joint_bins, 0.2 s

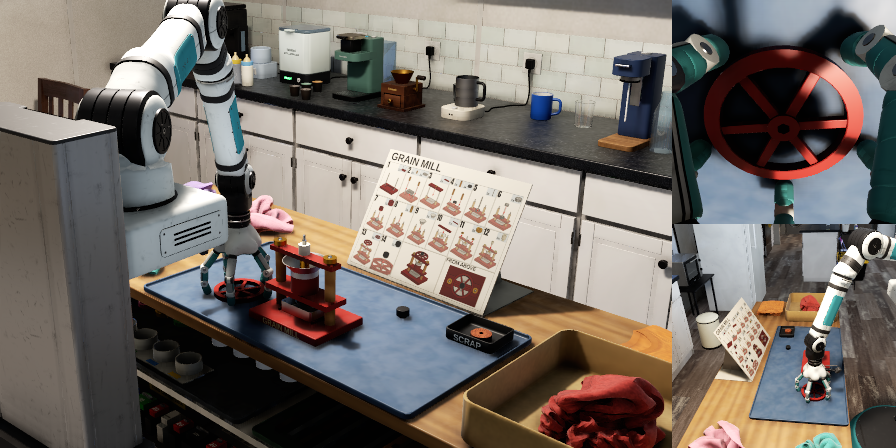R joints -28 64 92 0 24 -2, 534 255 21, 0 0 -100, 87 50 0, 124, tips 0 -69 147, 67 -22 147, 42 57 147, -41 57 147, -67 -22 147. Torso joints 880. Base. Camera -710 -1021 804, 73 59 -34, 63 -78 0

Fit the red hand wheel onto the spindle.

128 128 128 128 128 128 189 128 129 128 126 129 128 126 126 128 130 126 128 131 130 128 128 128 128 128
